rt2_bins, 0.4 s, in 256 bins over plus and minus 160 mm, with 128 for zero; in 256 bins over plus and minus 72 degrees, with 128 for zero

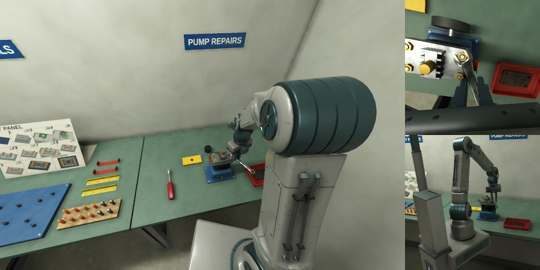R 459 74 171, 2 -2 -100, 62 -78 3, 17. Base. Head 11 43. Camera 8 163 724, 72 14 -68, 19 -98 0

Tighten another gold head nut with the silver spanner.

0 132 123 128 128 128 144 255 128 128 128 128 128
